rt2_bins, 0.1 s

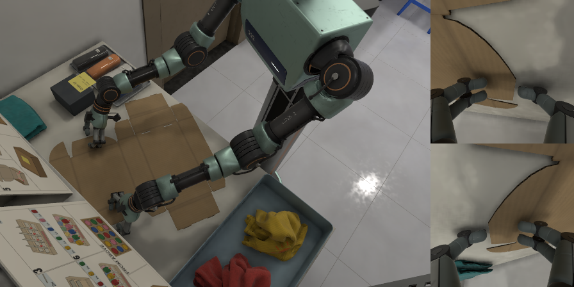R 672 -178 6, 50 19 -85, -9 98 17, 46, tips 0 -32 128, 12 31 130, -12 31 131. L 679 143 6, 50 -20 -84, 12 98 -17, 45, tips 0 32 128, 12 -30 130, -12 -31 131. Base. Camera 642 524 1080, -32 -40 -86, -89 45 12

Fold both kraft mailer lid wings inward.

0 127 130 128 128 128 128 161 128 128 128 128 128 128 128 128 128 128 126 128 128 128 128 161 128 128 128 128 128 128 128 128 128 128 128 128
